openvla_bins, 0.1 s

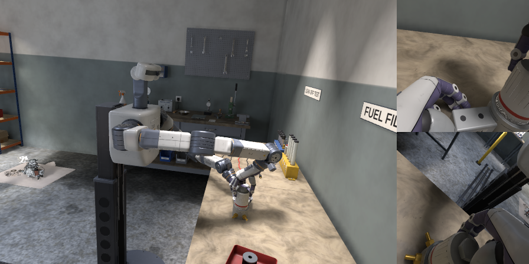R 197 275 1131, -7 96 26, -100 -7 1, 50, tips 13 14 124, 24 79 125, 6 79 126, -10 43 56, -22 42 51. L 207 342 1228, -16 81 -57, -99 -10 13, 32, tips 15 -23 124, 24 -70 125, 6 -69 126, -10 -40 66, -22 -39 60. Base. Camera 1531, 7 -96 -26

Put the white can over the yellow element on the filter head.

129 128 128 125 164 138 95 128 128 127 128 128 128 128 128 128 128 128 128 128 128 128 128 128 128 128 128 128 36 129 118 124 127 133 126 127 133 126 128 129 127 128 128 128 128 128 128
